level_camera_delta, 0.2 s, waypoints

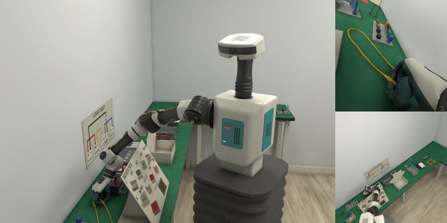R -348 920 1377, 2 99 -12, -71 -7 -70, 1, tips 18 34 106, 19 57 107, 6 45 65, -10 42 58, -22 41 52. Base. Camera 920, 0 30 96, 100 1 0

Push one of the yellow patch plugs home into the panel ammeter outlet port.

R500492500500500500499t500502499i500497498m500500500r500500500l500500500 B500500500
